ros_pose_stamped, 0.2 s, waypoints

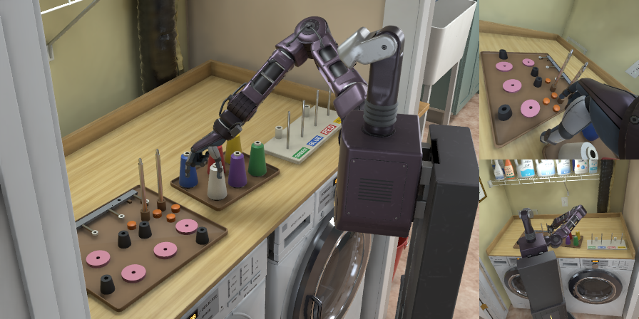R 470 -186 134, -4 30 -95, 100 10 -1, 47, tips 13 -2 104, 13 80 105, 5 36 62, -8 34 55, -18 33 50. Base. Camera 107 1213 1054, 16 -84 -52, -98 -19 0
pose: {position: {x: 0.4704, y: -0.1856, z: 0.1342}, orientation: {x: -0.664, y: -0.732, z: -0.101, w: 0.116}}
gripper: {position: 0.0475}
thumb: {thumb_x: 0.0126, thumb_y: -0.0019, thumb_z: 0.1041}
index: {index_x: 0.0125, index_y: 0.0799, index_z: 0.1054}
middle: {middle_x: 0.0050, middle_y: 0.0365, middle_z: 0.0622}
ring: {ring_x: -0.0084, ring_y: 0.0338, ring_z: 0.0553}
little: {little_x: -0.0180, little_y: 0.0329, little_z: 0.0501}
base: {forward: 0.0000, left: 0.0000, turn_left: 0.000}

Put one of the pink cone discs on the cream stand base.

pose: {position: {x: 0.5021, y: -0.1299, z: 0.0731}, orientation: {x: -0.657, y: -0.732, z: -0.123, w: 0.133}}
thumb: {thumb_x: 0.0125, thumb_y: -0.0019, thumb_z: 0.1041}
index: {index_x: 0.0122, index_y: 0.0801, index_z: 0.1049}
middle: {middle_x: 0.0050, middle_y: 0.0365, middle_z: 0.0623}
ring: {ring_x: -0.0085, ring_y: 0.0338, ring_z: 0.0550}
little: {little_x: -0.0177, little_y: 0.0330, little_z: 0.0497}
base: {forward: -0.0001, left: 0.0001, turn_left: 0.000}
